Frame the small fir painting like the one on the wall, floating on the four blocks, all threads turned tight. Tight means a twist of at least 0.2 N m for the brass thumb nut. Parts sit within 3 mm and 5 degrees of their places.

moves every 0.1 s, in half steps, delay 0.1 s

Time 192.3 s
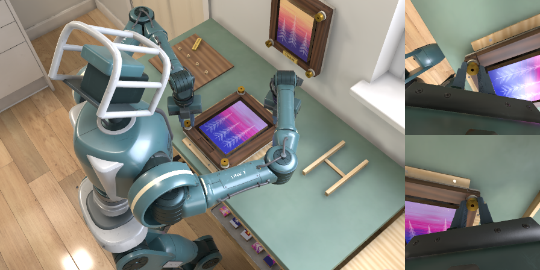C554 R549800477501600500582500443023e535747402 L468800480500600500600500491023e433738547

R500500500500618502500 L502500500498618500500
R500500500500618502500 L502500500498618500500
R500500500500616502500 L502500500498616500500e502492500
R500500500500618502500 L502500500498618500500
R500500500500618502500 L502500500498618500500
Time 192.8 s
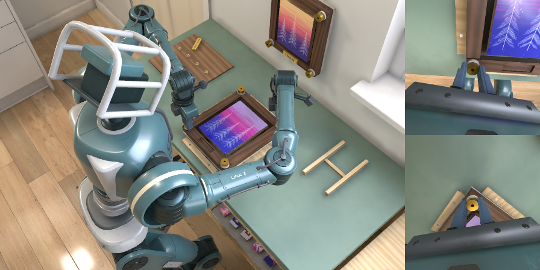C554 R549800477501600500484500401023e535748402 L468800480499600500535501406023e434737546

R500500500500620502500e500504502 L502500500496620499500e498490500
R500500500500618502500e497516503 L502500499496618499500
R500500502501612502500 L502500499496612499500
R500500502501602502500 L502500499496600499500
R501500502500564502500 L502500499496562499500
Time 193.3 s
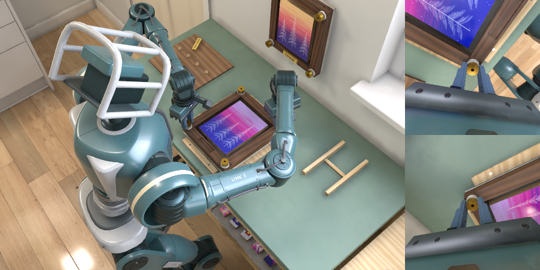C554 R549800476500600500405500469023e534751402 L468800480499600501433500425023e434735546

hold
L500500498498504500500
R500500500502500500500
hold
hold
